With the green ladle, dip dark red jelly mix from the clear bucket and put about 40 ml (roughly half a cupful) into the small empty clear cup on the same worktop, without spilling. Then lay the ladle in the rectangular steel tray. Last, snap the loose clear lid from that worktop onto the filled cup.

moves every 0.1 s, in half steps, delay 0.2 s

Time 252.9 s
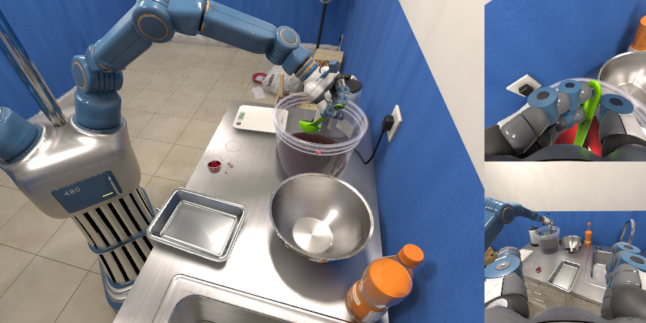C545 R374555337599507511510512401115t500428616i515570617m485570617e278518387 L558602396572553455436526428000t500528617i519517598m487513599e446550419

L497540500
L500530500
L500516500
hold
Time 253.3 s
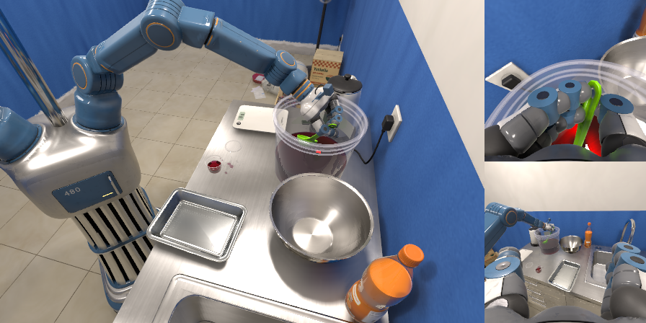C545 R374555337599507511510513401115t500428616i515570617m485570617e278518387 L558614396572553455436526428000t500528617i519517598m488513599e449554419

hold
Li493497501m495505498
Li491495503m493507494
L502494501i490493504m492507494
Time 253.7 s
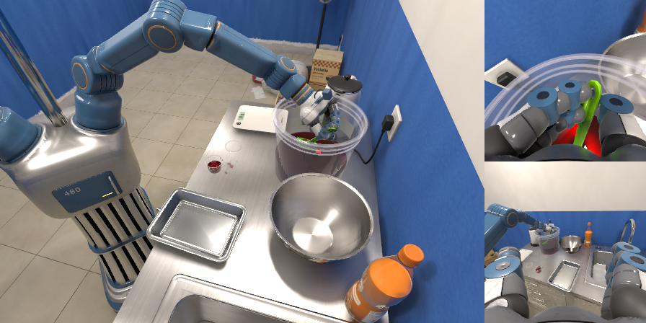C545 R374555337599507511510512401115t500428616i515570617m485570617e278518387 L558615396572553455436526428000t500528617i519517598m488513599e449554419

L500486500i491496501m492507493
L500480500i493500499m492507492
L499478502i500507496m495506492
L499476502
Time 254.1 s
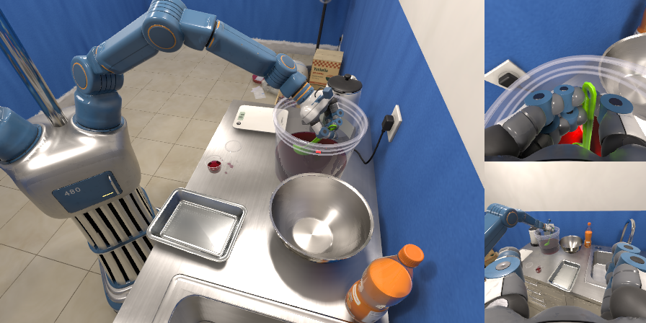C545 R374555337599507511510512401115t500428616i515570617m485570617e278518387 L558614396572553455436526428000t500526616i509509602m482516599e448553420

L500470500t500482489i507507495m509494505
L500462500t500481488m508493506
L500456500t500481488m509493506
L500452500t500481488m509493505
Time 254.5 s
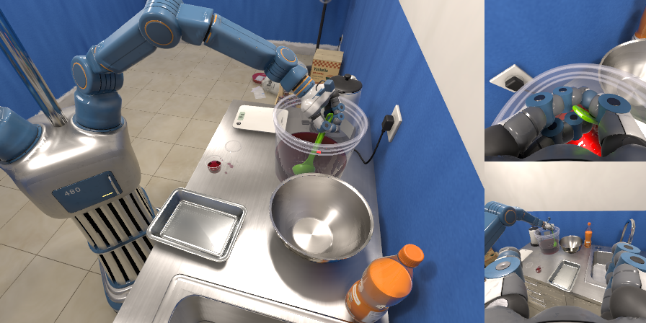C545 R374555337599507511510512401115t500428616i515570617m485570617e278518387 L558608396572553455436526428000t500523616i511509605m481518595e446550420

L500452500t500485488m510493506
L497452500t500486488m510495506
L495448496504500498500t500486487m509500502
L493442489509500495500t500488489m506504498e480484484
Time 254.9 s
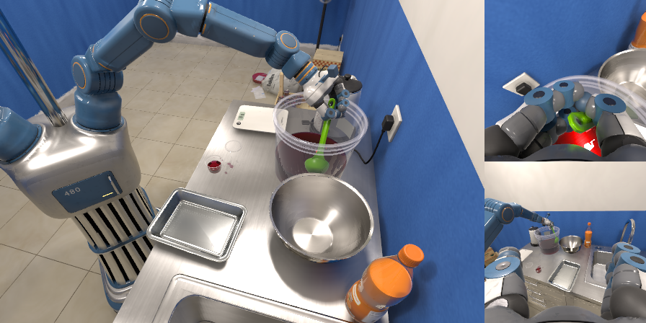C545 R374555337599507511510512401115t500428616i515570617m485570617e278518387 L558598396572553455436526428000t500513610i517511603m483512599e444547420

L488438480516500490500m502505497e472480475
L486436473523500488500m501504497
L484436472525500484500
L484444475524500486500m502503497
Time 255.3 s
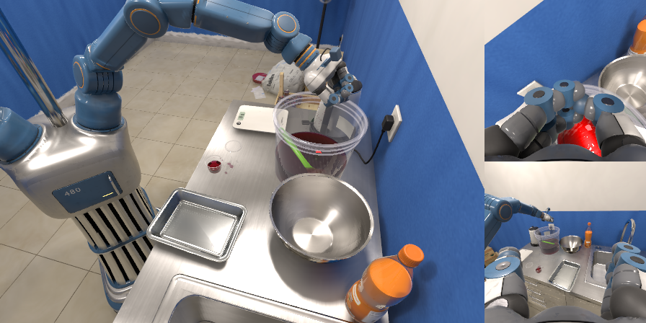C545 R374555337599507511510513401115t500428616i515570617m485570617e278518387 L556587393574553458437534430000t500511608i517512602m484512601e440544417

L487456482520500488500
L491466485516500490500
L495476491511500493500
L498486493505500497500
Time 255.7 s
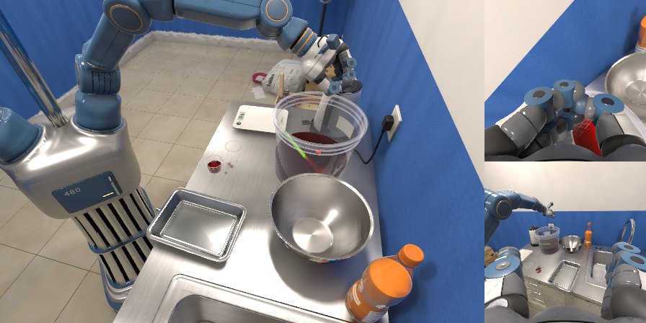C545 R374555337599507511510512401115t500428616i515570617m485570617e278518387 L553574388580551468441553439000t500511608i517512602m482513601e432540411

hold
hold
L499500502
hold
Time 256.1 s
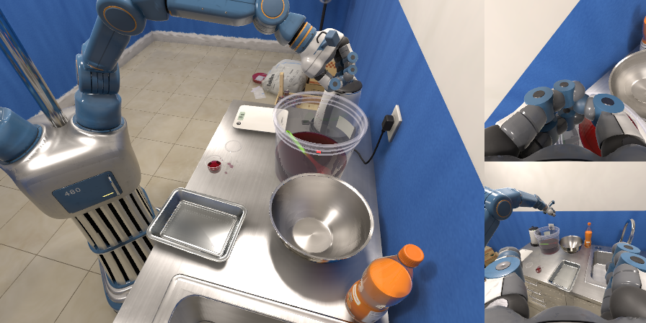C545 R374555337599507511510512401115t500428616i515570617m485570617e278518387 L553571386581551470443557441000t500511608i517512602m482513601e432540409

Lt500512506i498497505m502496506
Lt500519508
Lt500519507i498496505
Lt500519504i498495505m502495505
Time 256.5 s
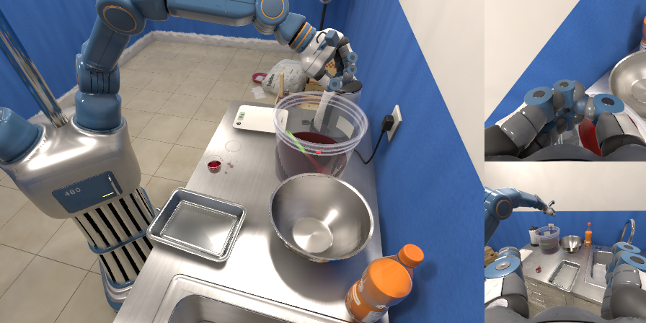C545 R374555337599507511510512401115t500428616i515570617m485570617e278518387 L552571386581551470443557441000t500515611i517511604m482512603e432539409

Lt500518502i499496505m501496505
Lt500516500
Li500497504m500497504
Li500498502m500497503
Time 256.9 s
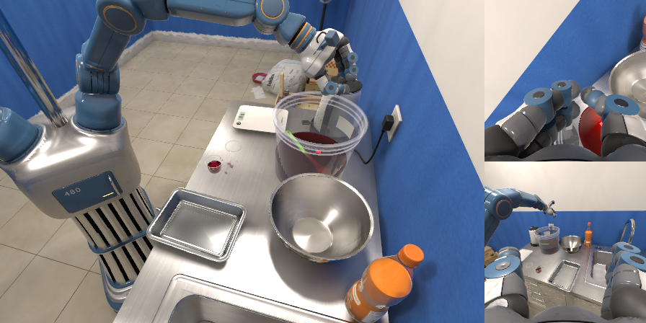C545 R374555337599507511510512401115t500428616i515570617m485570617e278518387 L552571386581551470443557441005t500535616i516507609m484508608e432539409

Lt500502500
hold
hold
L497504507505498504500
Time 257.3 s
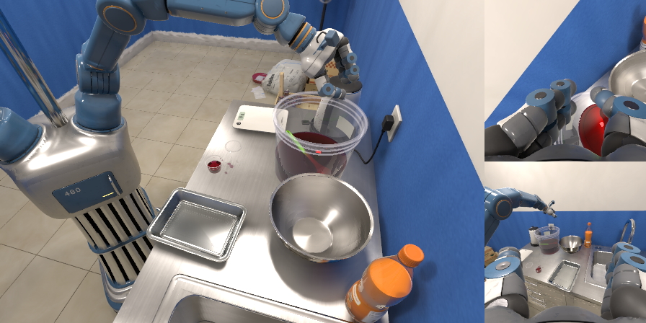C545 R374555337599507511510512401115t500428616i515570617m485570617e278518387 L552571386581551470443557441018t500545616i515504613m484504612e432539409

L492510517511496509500
L488518524516494515500
L485522534519492521500
L484524539522490523500
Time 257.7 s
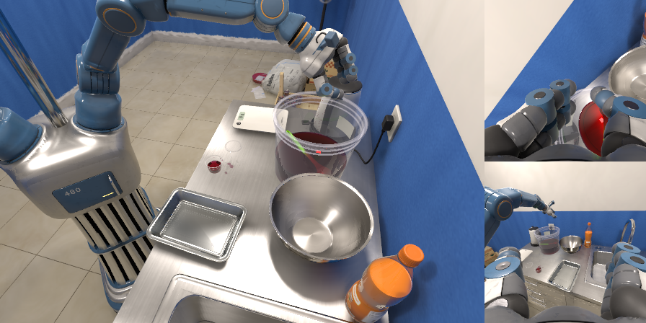C545 R374555337599507511510512401115t500428616i515570617m485570617e278518387 L551573389579556474441557443018t500545616i515504613m484504613e431541407

L482526542524490524500
L480528541526490526500
L482526542527490524500
L482526542526490526500
